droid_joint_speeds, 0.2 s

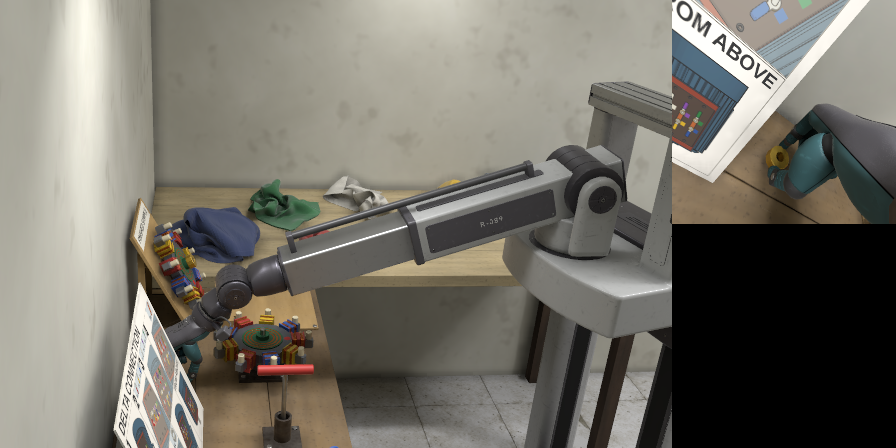R joints 14 72 228 -4 -35 7, 815 -181 32, 0 0 -100, 95 -31 0, 9, tips 15 25 121, 16 67 123, 7 33 77, -8 29 69, -16 31 60. Torso joints 715. Base. Camera 1131 1182 986, -39 -83 -40, -91 40 7

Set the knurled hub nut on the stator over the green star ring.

[0.14, 0.18, -0.141, 0.53, -0.17, -0.85, 1.00, 0.000, 0.000, 0.000, 0.000, 0.000, 0.000, -0.003, -0.003, -0.012, 0.001, -0.001, -0.011, -0.003, 0.000, -0.005, 0.000, 0.000, 0.000, 0.00]
